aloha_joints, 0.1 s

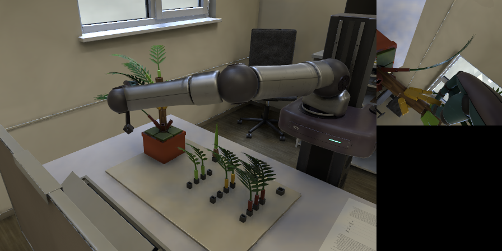R joints 16 83 -67 53 -11 71 7, 347 -528 293, -99 -7 -13, 9 -98 -18, 1, tips 16 35 124, 16 58 125, 6 45 63, -10 43 56, -22 42 50. Torso joints 727. Base. Camera 969 297 673, -64 -63 -45, -70 71 -1
[0.284, 1.457, -1.168, 0.918, -0.190, 1.246, 0.122, 0.01, 0.016, 0.035, 0.124, 0.016, 0.058, 0.125, 0.006, 0.045, 0.063, -0.010, 0.043, 0.056, -0.022, 0.042, 0.050, 0.727, 0.000, 0.000, 0.000]

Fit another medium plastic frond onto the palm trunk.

[0.287, 1.451, -1.169, 0.907, -0.192, 1.255, 0.115, 0.00, 0.018, 0.046, 0.121, 0.018, 0.048, 0.122, 0.006, 0.045, 0.063, -0.011, 0.043, 0.056, -0.021, 0.041, 0.051, 0.727, 0.000, 0.000, 0.000]
